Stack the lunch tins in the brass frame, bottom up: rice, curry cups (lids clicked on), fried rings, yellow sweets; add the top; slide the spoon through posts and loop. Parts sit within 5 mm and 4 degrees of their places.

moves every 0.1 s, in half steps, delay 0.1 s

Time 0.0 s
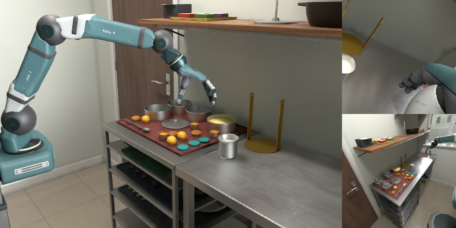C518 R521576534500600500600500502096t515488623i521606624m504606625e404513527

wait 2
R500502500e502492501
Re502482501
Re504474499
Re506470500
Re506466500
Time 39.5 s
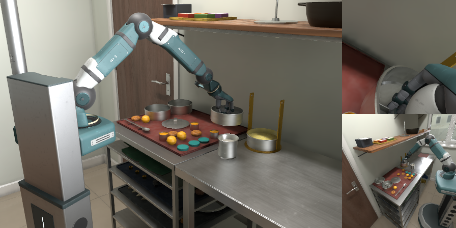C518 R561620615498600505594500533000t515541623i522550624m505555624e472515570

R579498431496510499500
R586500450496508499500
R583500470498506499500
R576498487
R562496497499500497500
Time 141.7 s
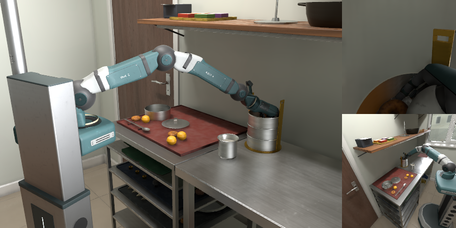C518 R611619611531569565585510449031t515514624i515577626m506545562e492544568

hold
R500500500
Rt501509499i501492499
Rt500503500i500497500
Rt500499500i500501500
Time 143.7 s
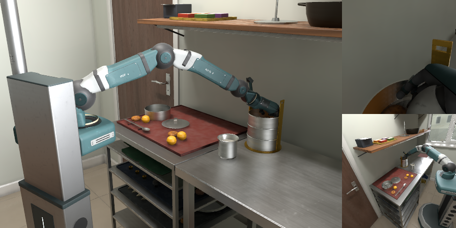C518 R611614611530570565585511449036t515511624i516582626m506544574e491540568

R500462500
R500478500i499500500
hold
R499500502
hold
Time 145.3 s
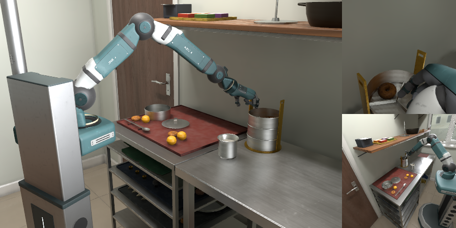C518 R577603608518582554594500467042t515507624i515586626m506544574e469510564

R396502535483472501500
R398506542483472501500
R398510547483470501500
R401512552484470499500
R402512554485468499500
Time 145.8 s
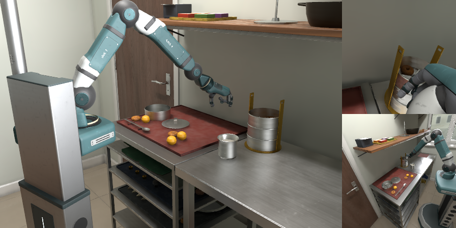C518 R550605617507590543600496492042t515507624i515586626m506544574e456501566

R404514557485468499500
R404516561486466498500
R405516564486466498500
R405518564488466498500
R407520566489466496500
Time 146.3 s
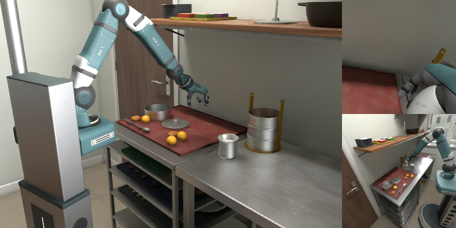C518 R524609631498595532597494523042t515507624i515586626m506544574e448498570

R407520566489464496500
R408520569489464496500
R408522569490464497500
R410522569490464497500
R409524571491464495500
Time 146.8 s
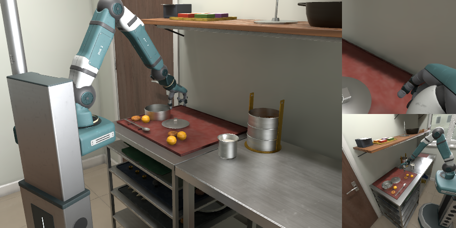C518 R501615647494598520584494554042t515507624i515586626m506544574e442499577

R409524571491464495500
R411526572493464496500
R411526574493466496500
R411528574493466496500
R413528575494466494500
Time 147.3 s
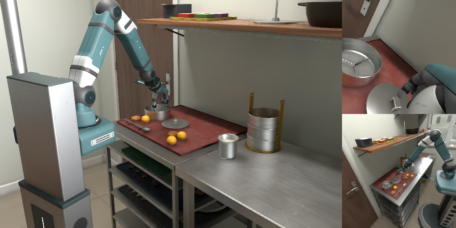C518 R476622666494599509560496580042t515507624i515586626m506544574e438503588

R413528573494466494500
R413530573494466494500
R415530573494466492500
R420530571496468492500
R426526564496472492500
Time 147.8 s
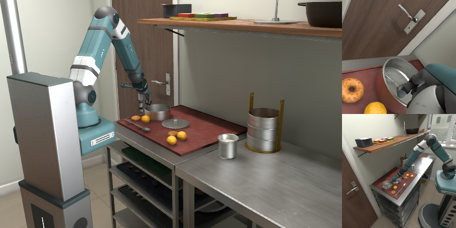C518 R457629683499600502535499594042t515507624i515586626m506544574e433510601

R441522550496478494500
R459516535497484495500
R477508518
R489500507500498500500
hold
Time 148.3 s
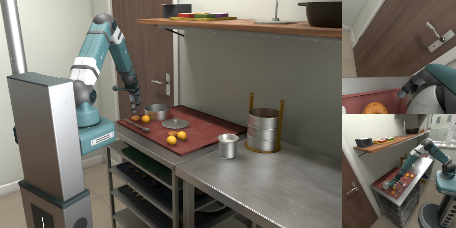C518 R447634692503600499520500598042t515507624i515586626m506544574e430515607

hold
R500524500
R500548500
R500554500
R500544500
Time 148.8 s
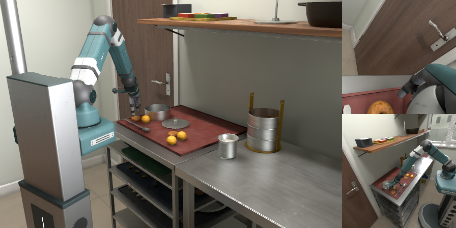C518 R447640692503600499520501598042t515507624i515586626m506544574e430519611

R500526500
hold
hold
hold
Rt500506500i500496500
hold
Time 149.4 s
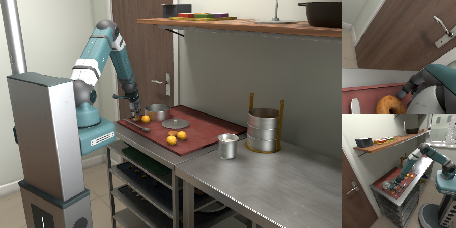C518 R446645692503600499520500598041t515508624i515585626m506544574e431521613

hold
Rt500504500i500496500
Ri500496500
Rt500503500i500495500
Rt501500500i501499500
Rt501504499i501495499m500500499
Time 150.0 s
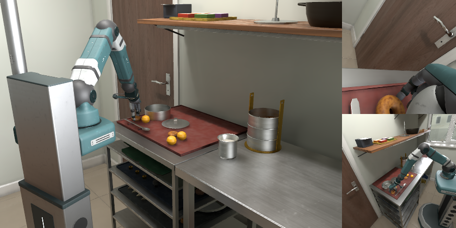C518 R447645692503600499520500598033t515514624i515580626m506544574e431521613

Rt501509499i501492499m500500497
Rt501510499i501490499
Rt500512499i500489499m500500497
Rm500500497
Ri501489499m500500497
Rm500500497
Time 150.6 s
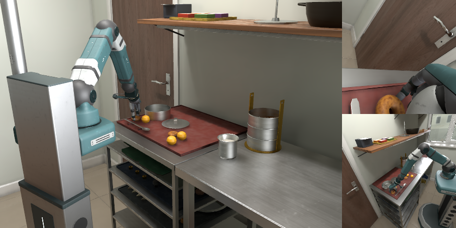C518 R447645692503600499520500598031t515515624i515578625m506544569e431521613

hold
R501488498m500500497
R503466499
R513446492500502500500
R529430482500506500500m500500497
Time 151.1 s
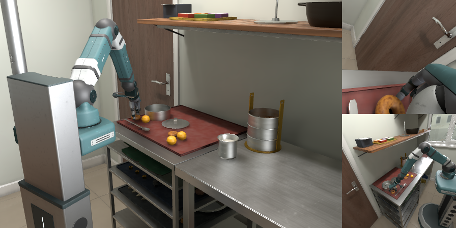C518 R447640692503600499520500598031t515515624i515578626m506544565e431517609

R545428471500510500500
R561430461500514500500
R572440454500516500500
R578446450500518500500
R583452447500518500500
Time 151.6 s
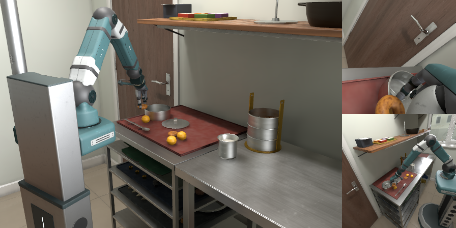C518 R461622683503600500531500595031t515515624i515578626m506544563e434506595

R586458444498520499500
R588464443498520499500
R590466443498520499500
R591468441500520500500
R591472441500522500500
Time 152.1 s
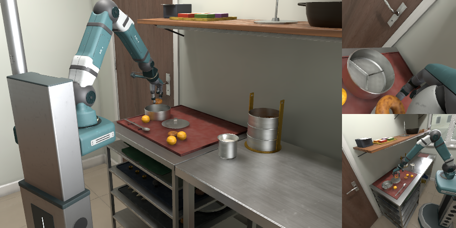C518 R486611666502600499550500587031t515515624i515578626m506544563e438500584

R591476439500522500500t502511499m500501500
R593478440498522499500
R593478440498520499500
R594480438500520500500
R592484437500522500500
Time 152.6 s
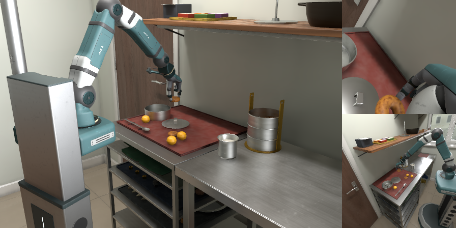C518 R507606653502600498565500576031t516515624i515578626m506545563e444499577

R592486437501520498500
R592488437501520498500
R593488440500520500500
R593490440498520499500
R594492438498518499500
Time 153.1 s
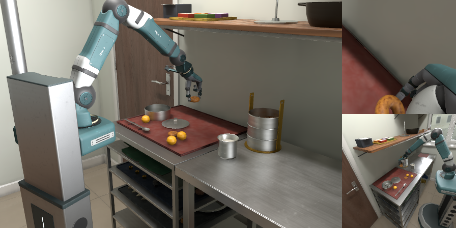C518 R530602637501600498578500562031t516515624i515578626m506545563e452501573

R594492438501518498500
R593494440501518498500
R593496440500518500500
R593498442500516500500
R595500443500516500500
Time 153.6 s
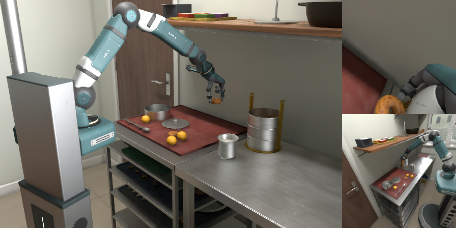C518 R557600620501600498588501547031t516515624i515578626m506545563e463507570

R595500443501514498500
R592502444501514498500
R591504448501512498500
R592506450501512498500
R593508453501512498500
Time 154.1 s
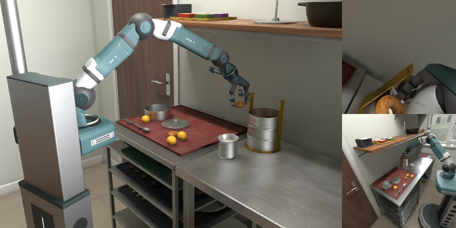C518 R579601607500600497593501536031t516515624i515578626m506545563e477519568

R593510455500510500500
R586512461500508500500
R573512469501506498500
R556510476501506498500
R536504487
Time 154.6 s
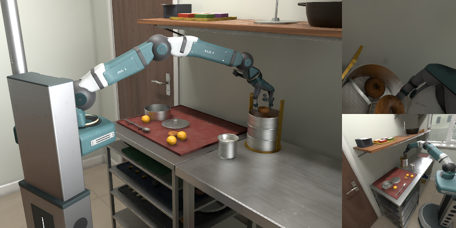C518 R602604597500600497596501528031t516515624i515578626m506545563e491539566

R516502495
hold
R498500499501500498500
hold
hold
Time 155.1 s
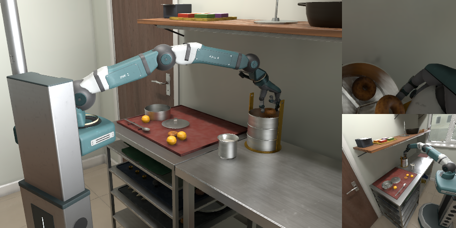C518 R605604596501600497596500527031t516515624i515578626m506545563e492542565

hold
R501522498501500498500
R501546496
R501560496
R500560500
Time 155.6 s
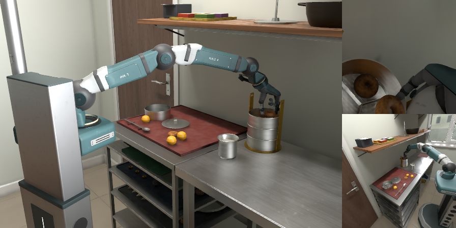C518 R605611596501600497596499527031t516515624i515578626m506545563e493544565

R498546499
R500530500
R500514500
hold
hold
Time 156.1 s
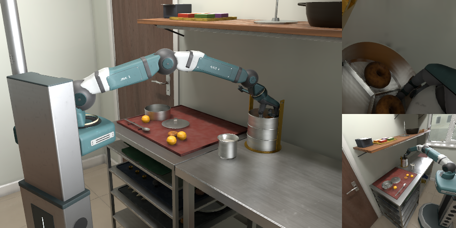C518 R605620596502600497596499527031t516515624i515578626m506545563e494546566

hold
Rt500506499i500495499
R500500500t501500500i500499500
Rt500498500i500502500
Rt500496500i500503500
hold
Ri500502500
Rm500499504
Rm500500506
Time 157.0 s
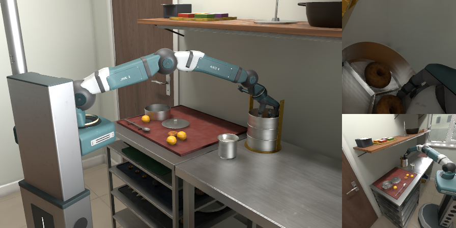C518 R605620596501600497596499527037t515511624i515582625m506545563e494546566

Rm500500506
Rt500501500m500500506
R500492500m500499505
R500482500m500499504
R500468500m500500503
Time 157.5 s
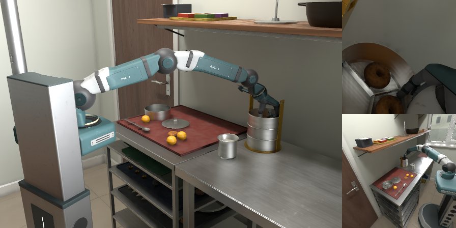C518 R605618596501600497596499527036t515511624i515582625m506544573e494546566

R500456500
R500452500m500500501
R500456500
R500468500
hold
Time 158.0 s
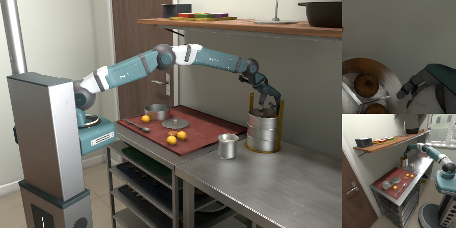C518 R605607596502600498596499527036t515511624i515582625m506544574e492542565

R500498500
hold
hold
R480494508498496499500t500496500i500504500
R459486516498494499500
R436480523498490499500i500503500
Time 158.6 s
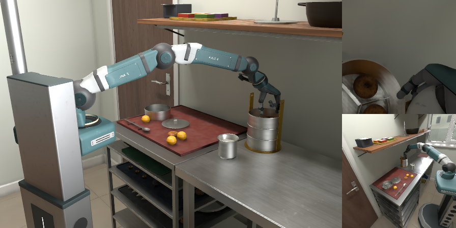C518 R602606597502600497596499529039t515510624i515584626m506544574e489536566

R420482531497488501500
R411488534495486503500
R405498534495486503500
R403512533495486503500
R403522532495486503500
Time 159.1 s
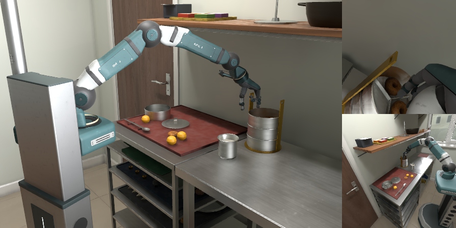C518 R580604605502600494592500540042t515508624i515586626m506544574e475516567

R405530532495484503500
R407534533495484503500
R408536531497486503500
R408536531497484503500
R410538532497484503500
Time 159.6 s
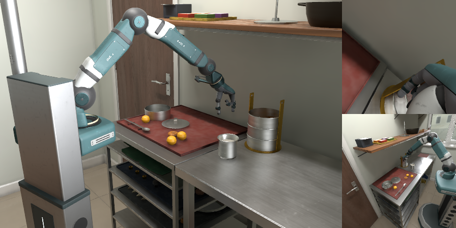C518 R555612613502600491585503552042t515508624i515586626m506544574e464508570

R409538533497484501500
R407538533497484501500
R407538535497482501500
R407536535497482501500
R407536535497482501500
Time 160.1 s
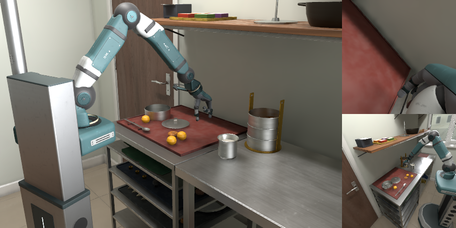C518 R531622621504599488576505565042t515508624i515586626m506544574e457504574

R407536535497482501500
R408534537499480502500
R413530535499482502500
R420528531499482502500
R438522524500486500500
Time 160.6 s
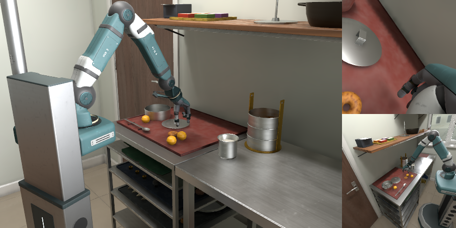C518 R507631629505599488563506577042t515508624i515586626m506544574e452504579

R456514517500490500500
R475508511
R489504507499498502500
hold
R500500500500500500500
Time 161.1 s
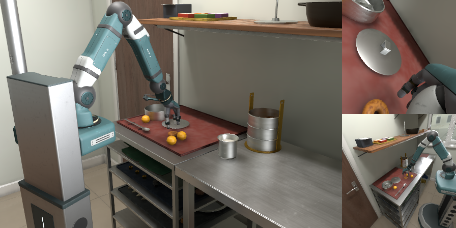C518 R500634632506599487558507581042t515508624i515586626m506544574e451504581

R500498500
R500502500
R499524502500498500500
R499546502
R501552503
R501546503
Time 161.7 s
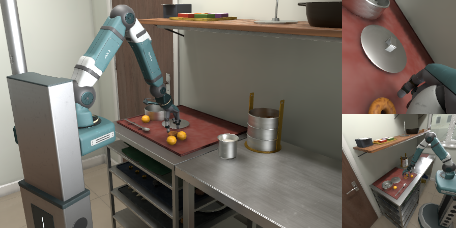C518 R500642633506599487558507581042t515508624i515586626m506544574e455509586

R500526500500500500500
hold
hold
Rt500506500i500496500
hold
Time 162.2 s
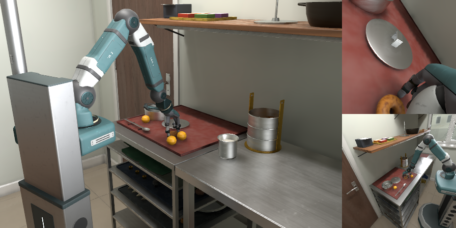C518 R500645633506599487558507581039t515510624i515584626m506544574e456511587

Ri500495500
Rt500504500i500495500
Rt500503500i500495500
Rt500503500i500495500
Rt500499500i500499500
Rt500504500i500496500m500500499
